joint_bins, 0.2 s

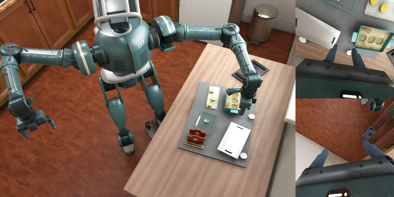R joints 43 116 -43 113 108 -86 5, 278 -509 229, 0 0 -100, 0 100 0, 110. L joints 92 64 -96 81 92 -86 68, 495 430 130, 0 -1 -100, -78 63 0, 45. Torso joints 332. Base. Camera 1041 -200 1221, -59 17 -79, 37 93 -8

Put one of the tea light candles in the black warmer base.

128 128 128 128 128 128 128 255 116 128 129 97 128 138 122 104 128 128 128 128
